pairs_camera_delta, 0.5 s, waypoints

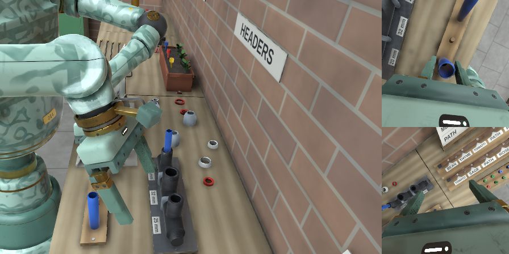R -86 100 507, 30 85 44, -20 50 -84, 110. L -259 107 877, 0 98 22, -94 7 -34, 44. Base. Camera 672, 12 -83 -54

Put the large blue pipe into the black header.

R: position x=+0 y=+0 z=+0 | L: position x=+5 y=-19 z=-12 rotation rx=+0.0 ry=-0.2 rz=-0.1 grip=-23 | base forward=+0 left=+0 turn_left=+0.0
